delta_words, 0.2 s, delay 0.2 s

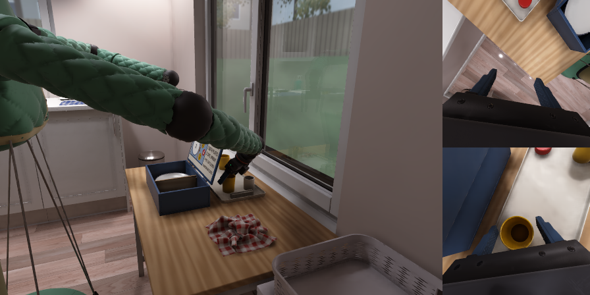R 25 469 1142, -48 81 34, 59 0 81, 80. L -256 280 1484, 0 100 0, -61 0 -79, 80. Base. Camera 531, 0 28 96, 100 0 0

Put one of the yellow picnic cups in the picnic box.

R right 0 close 26 L right 0 B500500500
